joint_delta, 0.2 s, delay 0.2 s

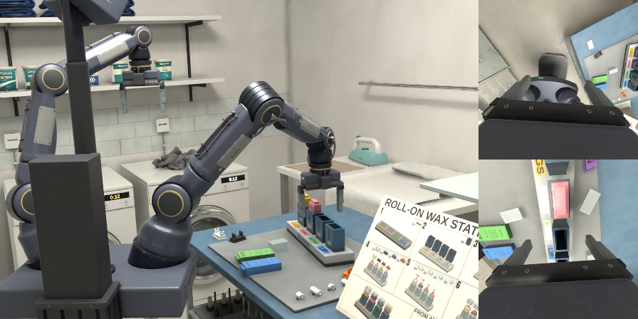R joints -84 -24 -126 88 -37 66 -53, 277 -602 138, -1 -1 -100, 32 -95 1, 110. L joints -50 34 2 49 -14 113 48, 374 -56 457, 0 0 -100, 0 -100 0, 110. Torso joints 577. Base. Camera -1294 -471 622, 98 7 -20, 6 -100 -4

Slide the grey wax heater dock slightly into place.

R509446510521445461548500 L500500500498500502499500 T499 B500500500
